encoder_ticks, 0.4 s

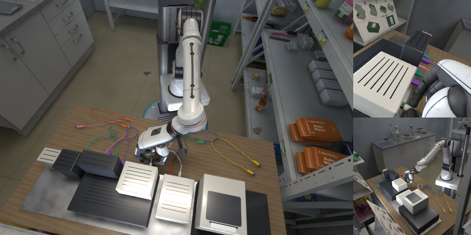R joints 13 13 97 -66 80 99, 603 -275 102, 27 -11 -96, -38 -92 0, 0, tips 25 53 155, 26 77 157, 9 64 89, -14 62 79, -31 60 72. Torso joints 343. Base. Camera 866 -269 810, -54 18 -82, 23 97 5
2196,2197,3148,1302,2954,3172,0,25,53,155,26,77,157,9,64,89,-14,62,79,-31,60,72,343,0,0,2048

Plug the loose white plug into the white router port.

2193,2219,3120,1294,2977,3180,0,30,80,139,32,52,140,9,64,88,-14,62,79,-31,60,73,343,0,0,2048
